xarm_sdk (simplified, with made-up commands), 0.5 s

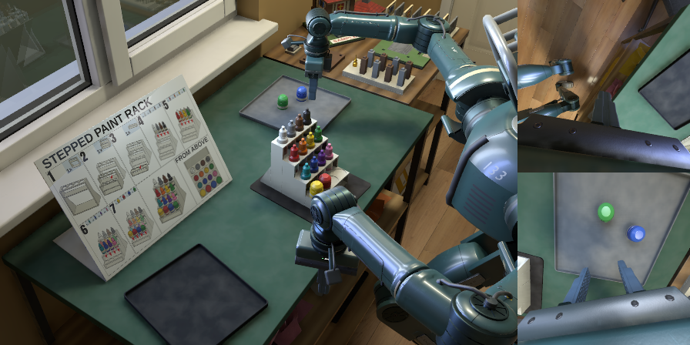R 382 -556 850, 1 1 -100, -18 -98 -1, 50. L 429 163 883, 0 0 -100, 96 -27 0, 0. Base. Camera 564 838 1766, -1 -75 -66, -100 2 0
right.set_servo_cartesian([381.8, -556.3, 850.3, -179.2, -0.3, -10.3])
right.set_gripper_position(390)
left.set_servo_cartesian([428.7, 163.4, 883.4, 179.8, 0.0, 74.2])
left.set_gripper_position(0)
base.move(0.0, 0.0, 0.0)

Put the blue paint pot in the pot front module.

right.set_servo_cartesian([395.4, -634.6, 828.5, -179.6, -0.8, -10.8])
base.move(-0.1, -0.1, 0.0)
